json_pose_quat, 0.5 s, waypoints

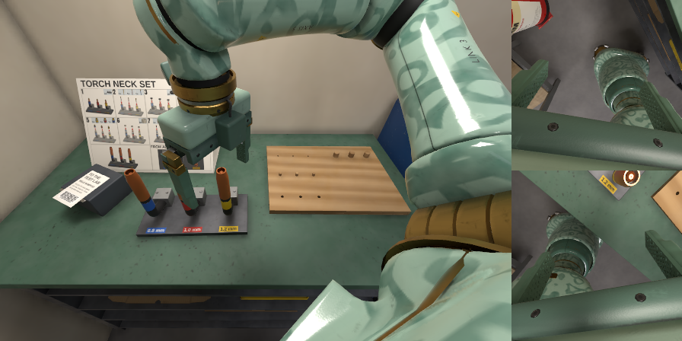R 371 -157 278, 1 0 -100, 25 -97 0, 110. L 383 290 298, 0 0 -100, 0 -100 0, 110. Base. Head -40 44. Camera 156 -53 511, 55 -46 -69, -64 -77 0
{"right": {"position": [0.371, -0.157, 0.278], "rotation": [0.002, -0.992, -0.127, -0.006], "gripper": 0.110}, "left": {"position": [0.383, 0.290, 0.298], "rotation": [0.000, 1.000, 0.001, 0.000], "gripper": 0.110}, "base": [0.000, 0.000, 0.000], "head": [-0.698, 0.766]}

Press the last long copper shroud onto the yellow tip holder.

{"right": {"position": [0.359, -0.150, 0.284], "rotation": [0.004, -0.992, -0.127, -0.002]}, "left": {"position": [0.383, 0.290, 0.299]}}
